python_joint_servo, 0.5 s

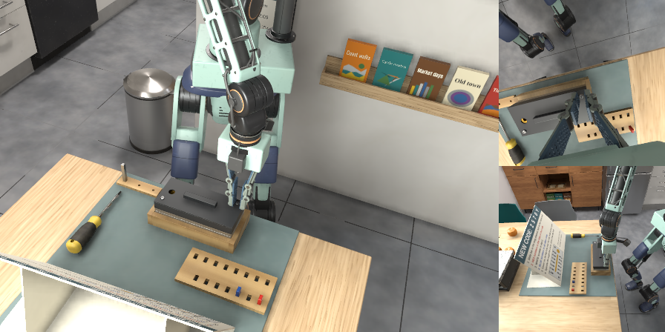R joints 29 39 39 120 -42 36 -120, 445 30 102, 0 0 -100, 34 94 0, 14. Torso joints 361. Base. Camera 1155 -16 864, -73 6 -68, 0 100 9
arm.servo_j([0.499, 0.677, 0.686, 2.089, -0.739, 0.631, -2.096])
arm.gripper.move(0.014)
torso.move(0.361)
base.move(0.000, 0.000, 0.000)

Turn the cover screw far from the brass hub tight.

arm.gripper.move(0.007)
